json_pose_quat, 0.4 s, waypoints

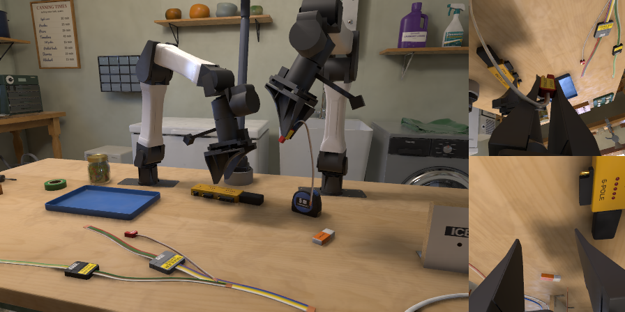R 246 -14 92, 16 21 -96, -96 26 -10, 61. L 353 151 232, 1 -47 -88, 76 -57 31, 17. Camera 985 130 333, -96 -14 -24, -15 99 0
{"right": {"position": [0.246, -0.014, 0.092], "rotation": [0.129, -0.607, 0.783, 0.035], "gripper": 0.061}, "left": {"position": [0.353, 0.151, 0.232], "rotation": [0.221, 0.880, 0.409, -0.096], "gripper": 0.017}}

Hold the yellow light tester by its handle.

{"right": {"position": [0.175, 0.016, 0.072], "rotation": [0.158, -0.591, 0.783, 0.111]}, "left": {"gripper": 0.007}}
